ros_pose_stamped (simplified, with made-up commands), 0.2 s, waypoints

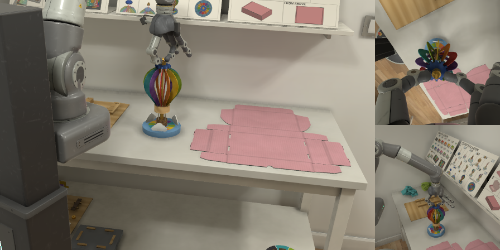R 590 33 274, 0 1 -100, 100 -7 0, 26, tips 0 -25 158, 30 125 157, 0 24 160, -30 125 157. Base. Camera -609 -752 666, 80 45 -41, 51 -86 5
pose: {position: {x: 0.5897, y: 0.0326, z: 0.2742}, orientation: {x: -0.730, y: -0.684, z: -0.004, w: 0.001}}
gripper: {position: 0.0259}
thumb: {thumb_x: 0.0000, thumb_y: -0.0255, thumb_z: 0.1576}
index: {index_x: 0.0303, index_y: 0.1247, index_z: 0.1570}
middle: {middle_x: 0.0000, middle_y: 0.0237, middle_z: 0.1598}
ring: {ring_x: -0.0303, ring_y: 0.1246, ring_z: 0.1571}
base: {forward: 0.0000, left: 0.0000, turn_left: 0.000}

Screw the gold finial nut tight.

pose: {position: {x: 0.5896, y: 0.0327, z: 0.2741}, orientation: {x: -0.569, y: -0.823, z: -0.004, w: 0.001}}
thumb: {thumb_x: 0.0000, thumb_y: -0.0259, thumb_z: 0.1577}
index: {index_x: 0.0303, index_y: 0.1241, index_z: 0.1574}
middle: {middle_x: 0.0000, middle_y: 0.0238, middle_z: 0.1597}
ring: {ring_x: -0.0303, ring_y: 0.1241, ring_z: 0.1573}
base: {forward: -0.0001, left: 0.0000, turn_left: 0.000}
